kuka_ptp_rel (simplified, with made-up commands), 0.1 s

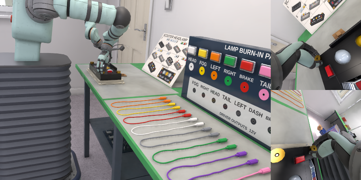R joints 89 28 -95 96 146 -117 -101, 350 -79 68, 0 0 -100, -72 -69 0, 17, tips 12 23 104, 17 53 105, 3 52 105. L joints 99 55 -120 126 53 -76 146, 441 173 67, 0 0 -100, -99 -13 0, 17, tips 13 -24 104, 18 -53 105, 4 -54 105. Torso joints 244. Base. Camera 14 -1279 381, 39 87 -31, 92 -39 7

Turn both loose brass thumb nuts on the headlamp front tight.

R: PTP_REL {A1 -0.75, A2 1.87, A3 0.28, A4 -0.48, A5 0.69, A6 4.64, A7 3.38}
R: GRIP(1.8)
L: PTP_REL {A1 0.03, A2 1.73, A3 -0.86, A4 -0.13, A5 -4.83, A6 6.10, A7 -7.17}
L: GRIP(1.5)
L: SET_thumb({thumb_x -0.4, thumb_y 2.1, thumb_z 0.9})
L: SET_index({index_x 0.3, index_y -1.2, index_z 0.8})
